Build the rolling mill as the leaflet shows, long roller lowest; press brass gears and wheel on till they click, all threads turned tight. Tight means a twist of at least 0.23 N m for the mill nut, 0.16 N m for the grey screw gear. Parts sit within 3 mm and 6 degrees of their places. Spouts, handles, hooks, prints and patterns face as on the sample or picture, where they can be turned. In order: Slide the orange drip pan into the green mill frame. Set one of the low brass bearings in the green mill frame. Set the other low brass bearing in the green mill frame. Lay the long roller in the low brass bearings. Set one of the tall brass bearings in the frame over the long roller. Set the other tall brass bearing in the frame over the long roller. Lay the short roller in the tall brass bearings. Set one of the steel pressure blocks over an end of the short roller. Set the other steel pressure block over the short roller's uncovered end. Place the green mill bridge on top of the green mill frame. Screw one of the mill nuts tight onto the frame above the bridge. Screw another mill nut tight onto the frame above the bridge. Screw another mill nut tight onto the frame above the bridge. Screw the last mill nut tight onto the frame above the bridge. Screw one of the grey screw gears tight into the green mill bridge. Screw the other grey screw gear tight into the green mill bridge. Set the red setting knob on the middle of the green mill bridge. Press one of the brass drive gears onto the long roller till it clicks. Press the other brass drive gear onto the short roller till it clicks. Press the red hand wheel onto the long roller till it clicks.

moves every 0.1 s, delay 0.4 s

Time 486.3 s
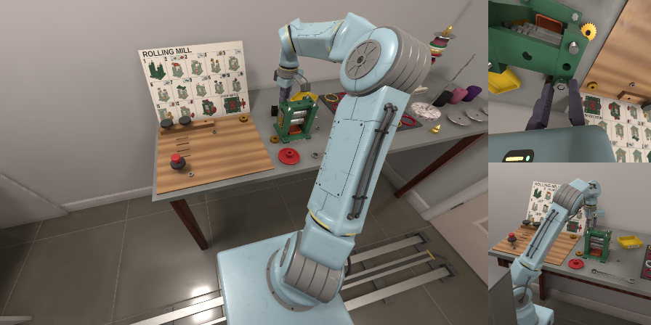C550 R536600407500600500435500424025e557534329

R505500502500451500500
R505500503500451500500
R504500503500451500500e516511506
R503501504500450501500e528522511
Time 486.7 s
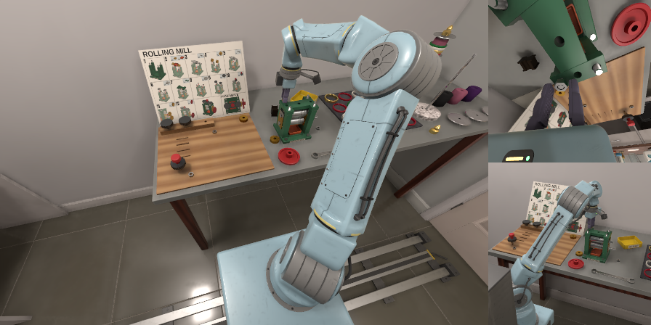C550 R539600406500600499507499400025e562536329

R503501505500449501500e533530516
R500500504500465500500e522523513
R497499502500487500475
R496500501500497500500
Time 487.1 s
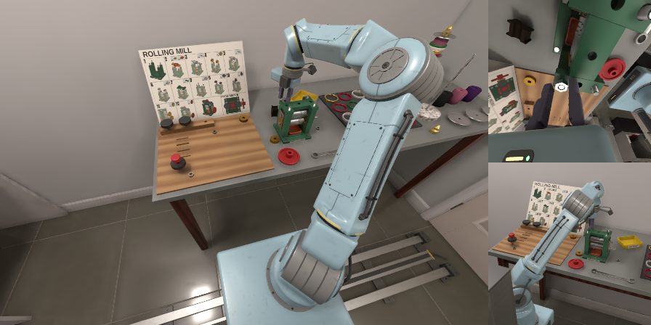C550 R541600407500600499573499432025e568539331

hold
hold
hold
hold
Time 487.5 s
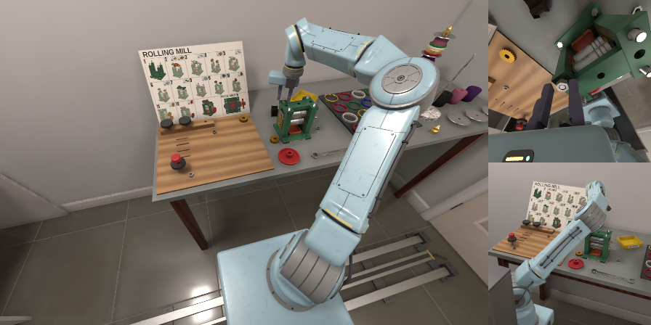C550 R541600409499600499597500476025e577548336

R500500500500502500500
R499501499500519500500e489489494
R498501498500540500500e473475487
R498501497500549500500e468473486
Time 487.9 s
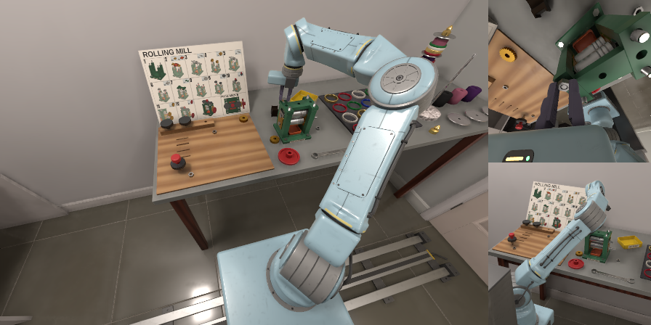C550 R540600409499600499597500477016e577548336

R497501498500550500500
R497500498499550500500
R496500499499550500500
R496500499500550499500
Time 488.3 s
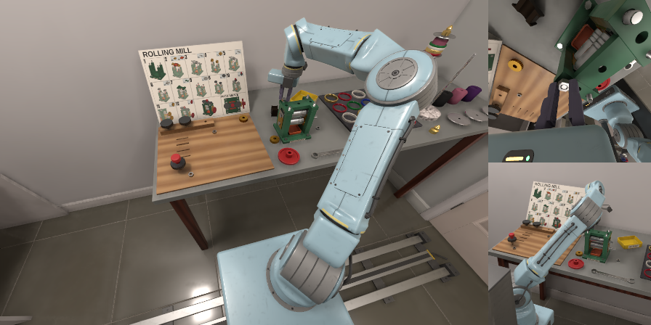C550 R540600409499600499586500449016e571543334

R496500500500550499500
R496500501499551500500
R496500502499551500500e491498501
R496500502500551500500
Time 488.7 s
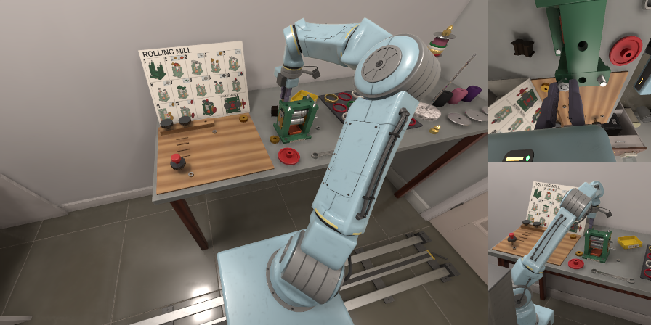C550 R539600407499600499526500403016e563537330

R497500503500551500500
R497500503500552500500
R498500504500552500500
R499500504499552500500
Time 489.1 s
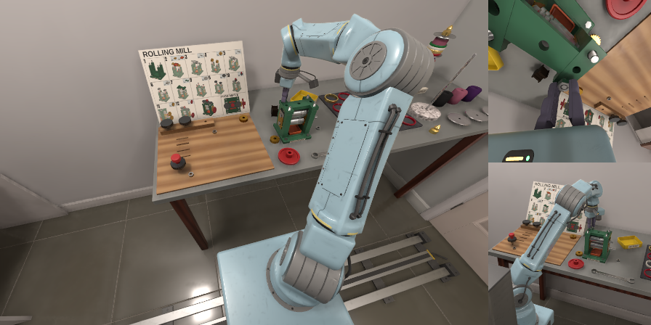C550 R538600408499600499451499413016e558535330

R500500504500553500500e492501503
R500500504500553500500
R501500504500554501500
R502500504500553500500
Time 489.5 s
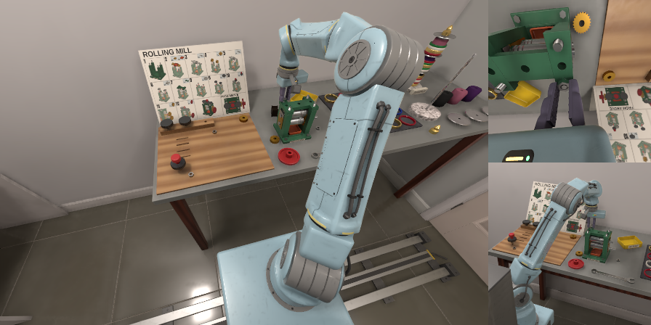C550 R537600409500600500404500473016e553534330

R502500503499554500500
R503500502500554501500
R503500502500553500500
R503500501499553500500
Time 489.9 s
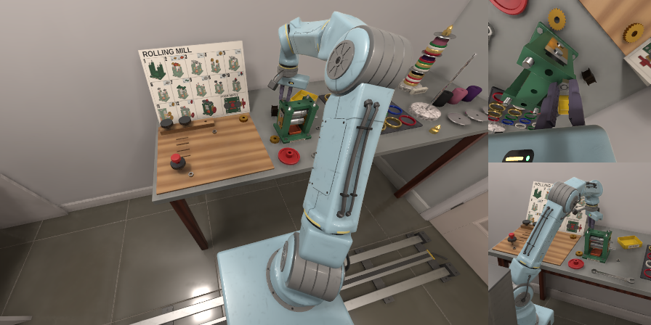C550 R537600410500600500414500551016e549533331

R504500500500553500500e494499500
R503500499500553500500
R503500499500554501500
R503500498500553501500
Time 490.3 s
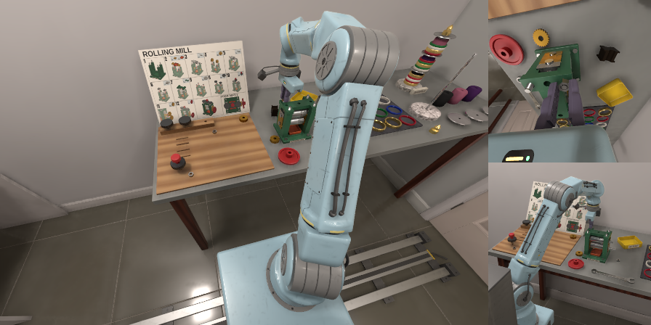C550 R538600411500600500478500598016e543533331

R502500497500554500500
R502500497499553500500
R501500497499553501500
R500500496500554500500e492498497
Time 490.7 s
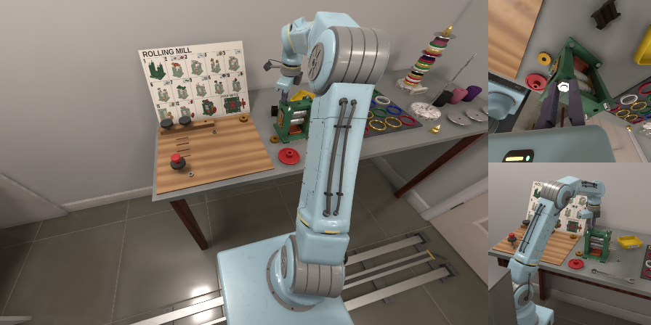C550 R540600411500600500556500583016e540533331

R499500497500544500500
R499500499500521500500
R499500500500506500500
hold
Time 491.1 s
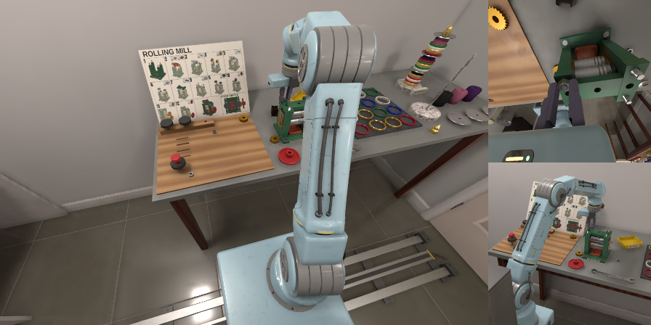C550 R540600410499600499599501516016e535532330

hold
R500500500500499500510
R500500500500499500509
hold
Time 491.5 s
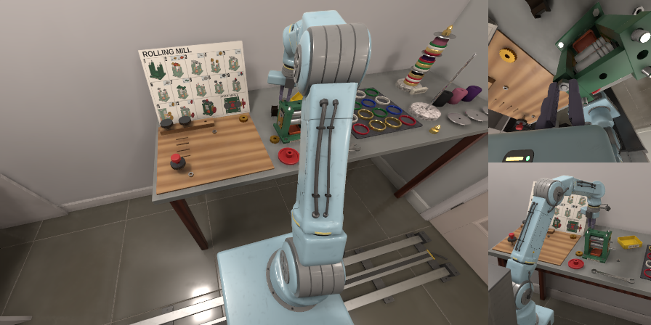C550 R540600409500600500597500476016e533532329

R499500500
R500500501500490500500
R502500503500470500500
R503500505500454500500
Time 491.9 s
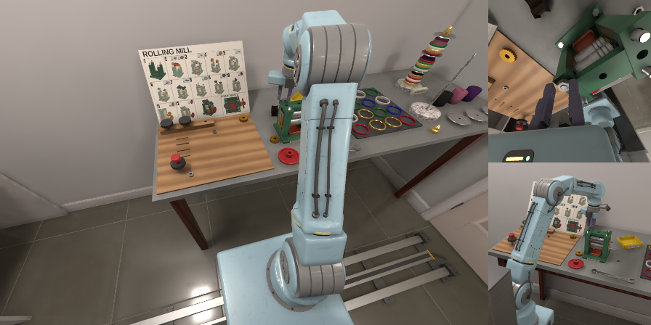C550 R541600409500600500597500476026e533531329

R502500505500448500500
R499500505500447500500
R497500505500447500500
R496501504500447500500e513502504
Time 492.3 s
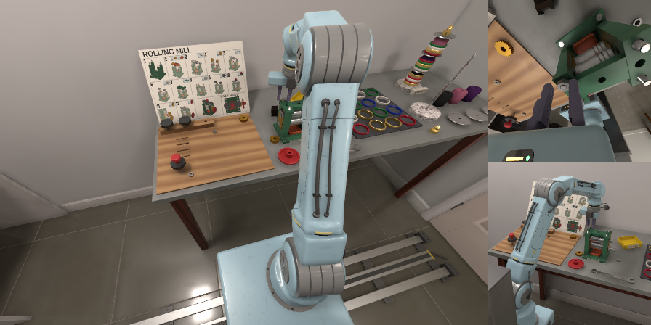C550 R541600409500600500600500496025e534532330

R495500503500447500500e513502503
R495500502500446500500
R494500501500447500500
R494500499500446500500
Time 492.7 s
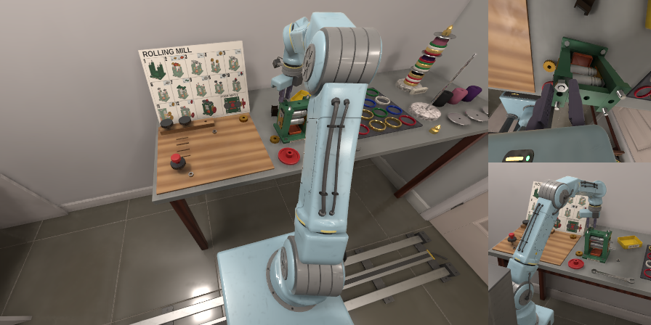C550 R541600412500600500571500570025e539533331

R495500498500448500500
R495500497500446500500
R496500497500446500500
R496500496500447500500e512501498
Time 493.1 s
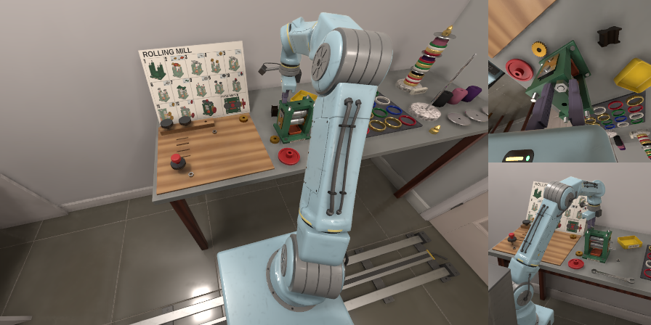C550 R538600413500600500497500600025e543534332

R497500495501447500500
R499500494501448500500
R499500494500447500500
R501500495500448500500
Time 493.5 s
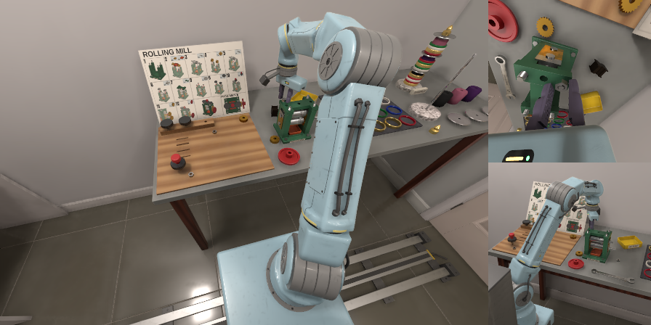C550 R536600411500600499426500567025e547534332

R502500495500448500500
R502500495500449500500e514501498
R504500496500449500500e516502498
R505500497501449500500e514503498
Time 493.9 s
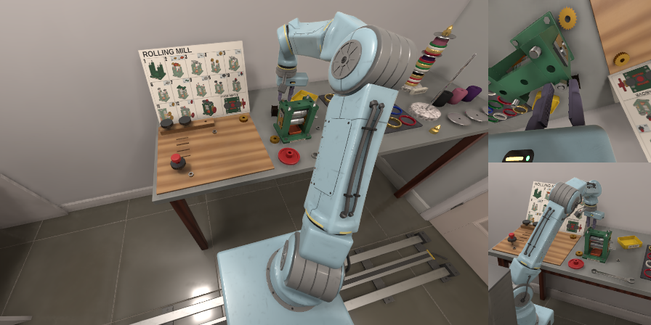C550 R535600409499600500400499493025e551534330

R504501498501449500500e512503499
R505501498500450500500e512504500
R506500499500450500500e513505501
R506499501500450500500e512505502
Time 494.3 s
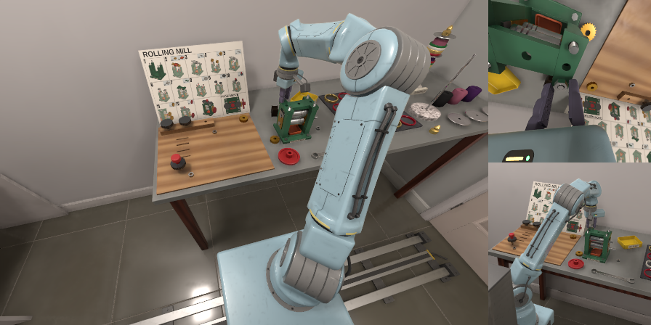C550 R536600407499600499435499424025e557534329

R505500502500450500500e512506503
R505501503500451500500
R504500503500450500500e516511506
R503500504500449500500e527521511
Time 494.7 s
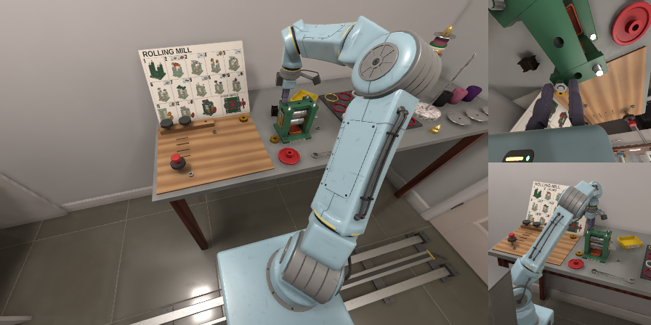C550 R539600406500600499506500400025e563536329

R503500505500449500500e532530515
R501500504500466500500e522523512
R497500502500486501475
R496500501
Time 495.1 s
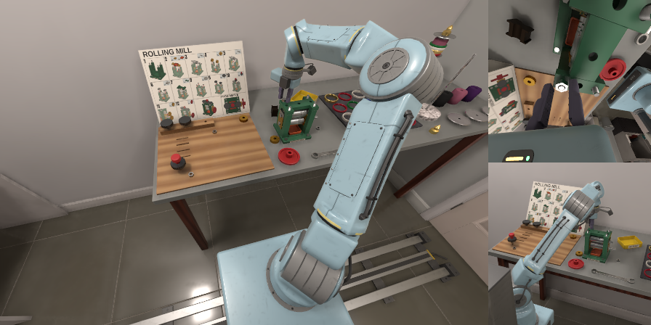C550 R541600407500600499573500432025e568540331

hold
hold
hold
hold
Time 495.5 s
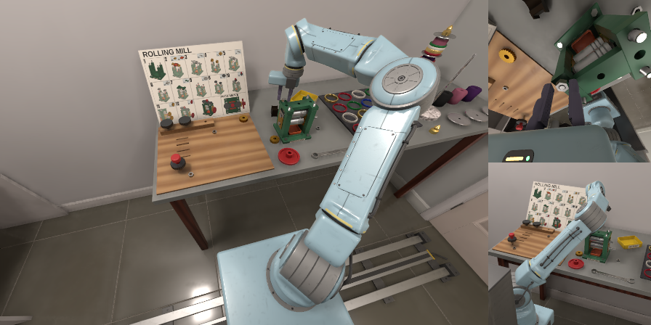C550 R541600409499600499597501477025e578548336

R500501500500502500500
R499501499500519500500e488488494
R498501497500540499500e472474487
R498501497500549499500e467473486
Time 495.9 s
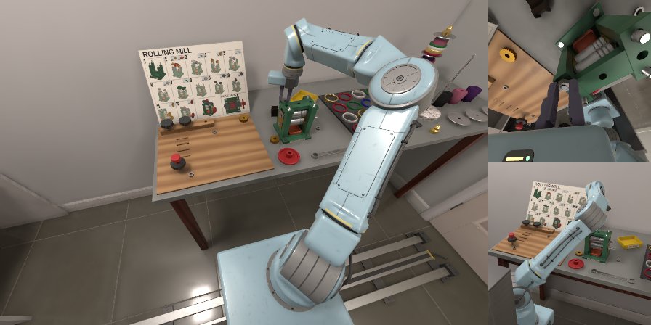C550 R540600409499600499597501477016e577548336

R497501498500550500500
R497501498499549500500
R496501499499551500500
R496501499500551500500
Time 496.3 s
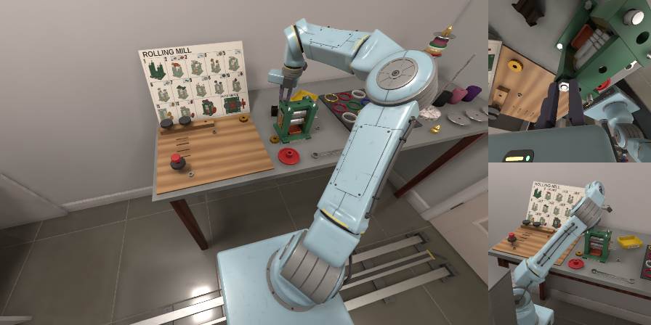C550 R540600409499600500586500449016e572543334

R496501500500551500500
R496501501499551500500
R496501502499551500500
R496501502500552500500e491497501
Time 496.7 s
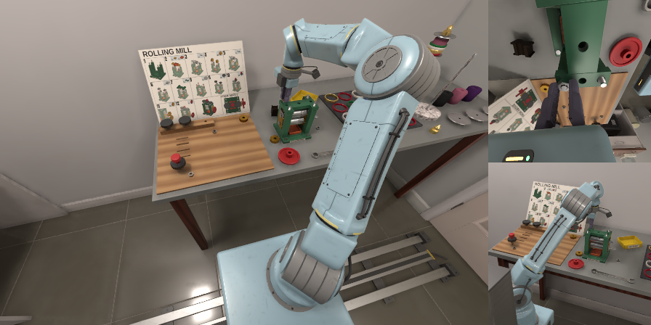C550 R539600408499600499527500404016e564537331

R497501503500551500500
R497500503499551500500
R498500504500551500500
R499500504500552500500
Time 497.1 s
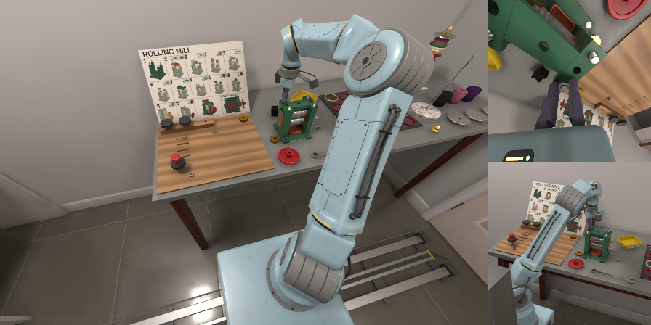C550 R538600408499600499451499413016e558535330

R499500504500553500500
R500500504500552500500
R501500504499553501500e493501503
R502500504500553501500e494501503
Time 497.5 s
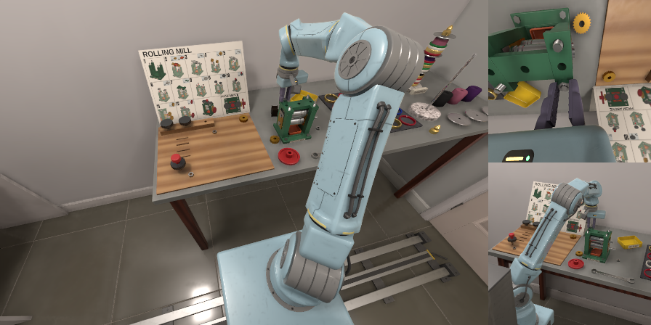C550 R537600409500600500404500472016e553534330

R503500503500554500500e492500502
R503500503500554500500
R503500502500553500500
R504500501499552500500
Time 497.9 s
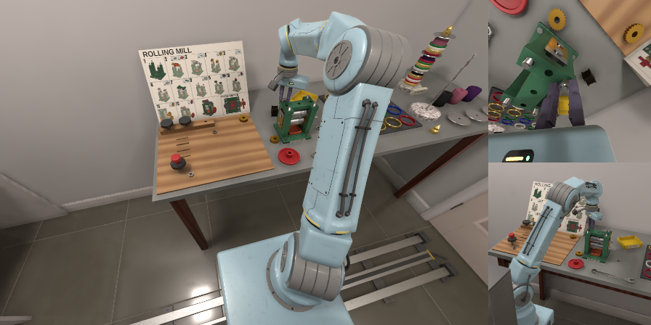C550 R537600410500600500414500550016e548534331

R504500500499554500500
R504500499500554500500
R503500499500553500500
R503500498500553500500e493499498
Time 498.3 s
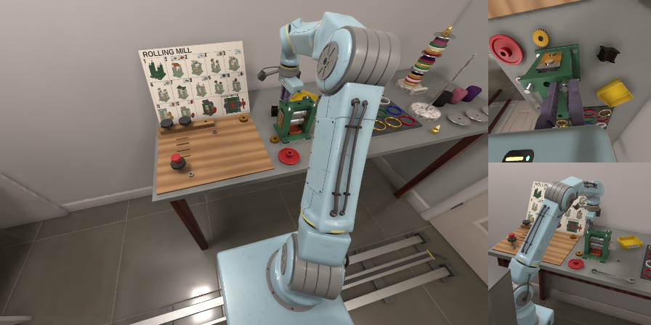C550 R538600411500600500478500597016e544533331

R502500497500553500500
R502500497499554500500
R501500496499553500500
R500500496500554500500
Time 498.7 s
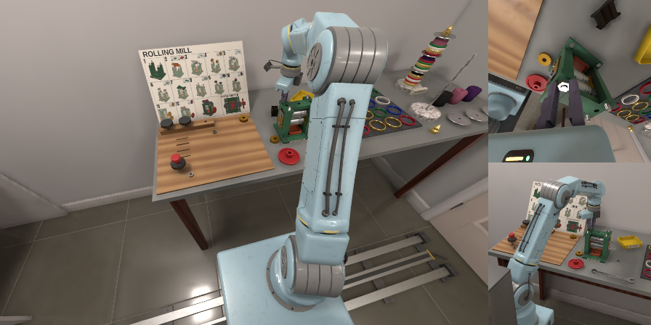C550 R540600411500600500557500582016e539533331

R500500497500543500500
R499500498500522500500
hold
hold
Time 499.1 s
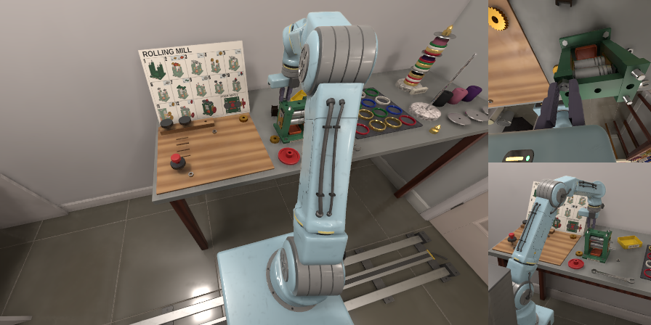C550 R540600410500600499599500516016e535532330

R500500500500499500510
R500500500500499500509
hold
R499500500
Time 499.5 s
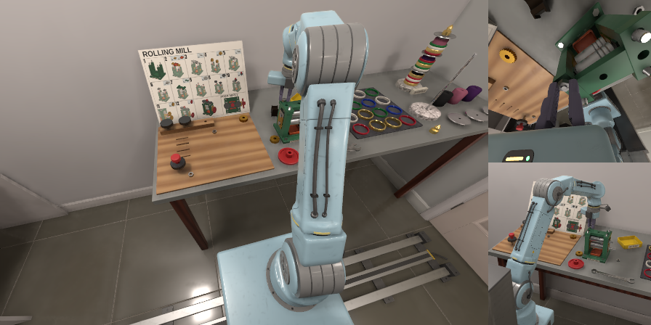C550 R540600409500600500597500476016e532532329

R499500500500498500500
R501500502500480500500
R503500504500460501500e514501503
R502500505500450501500e516502504
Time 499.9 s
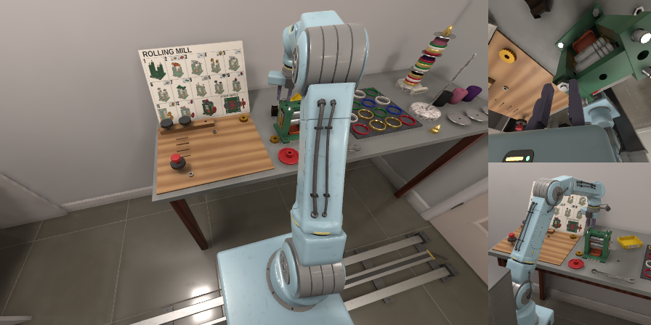C550 R541600409500600500597500476025e532532329

R500500505500448500500e513503504
R497500505501447500500
R497500505501446500500
R496500503500446500500
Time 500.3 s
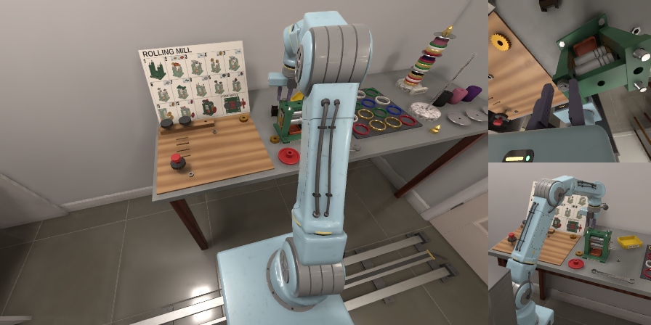C550 R541600410499600500600501507025e535532330

R494501502500446500500
R495500502500447500500
R495500501500448499500
R494500499500447500500e511501500
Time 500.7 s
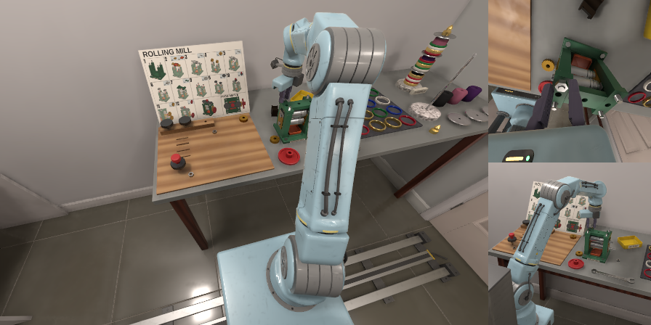C550 R540600412499600500565500576025e540533332

R494500497501446500500e512500499
R496500497501446500500e510500498
R496500496500447500500e509500498
R497500495500447500500e510500498
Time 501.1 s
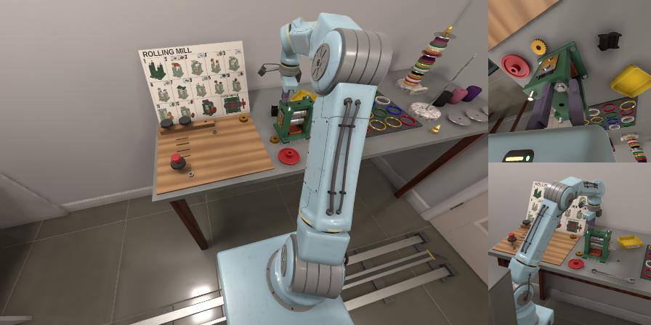C550 R538601413500600499489501599025e543534332

R498500495500447500500
R499500494500446500500
R500500494501446500500
R501500495501449500500
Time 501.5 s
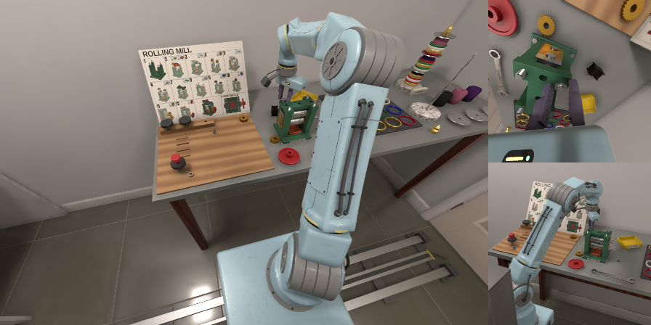C550 R536601411499600500419500559025e548534332

R502500495500448500500e513501498
R503500496500448500500e515502499
R504500496501449500500e514502498
R505501497500449500500
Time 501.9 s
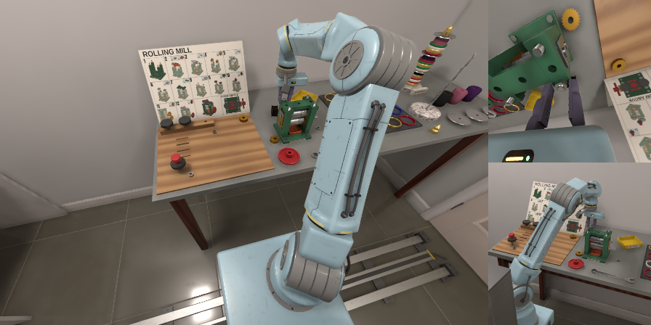C550 R535601409499600499402499483025e552534330

R506500498500449500500
R505500499500449500500
R505500500501450500500
R505500502501450500500e514506502
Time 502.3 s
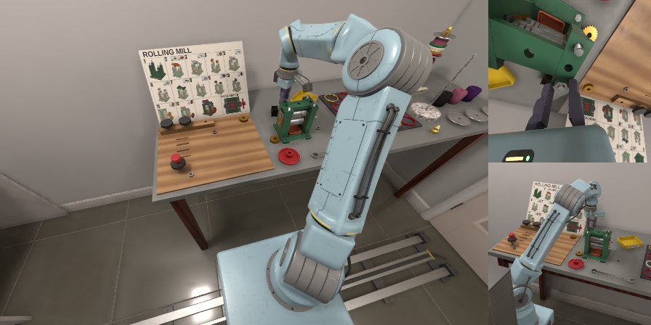C550 R536601407499600500443499418025e558535329

R505500502500451500500e514508504
R505500503500451500500e513509505
R504501504500450500500e521516509
R503500504500448500500e531526514
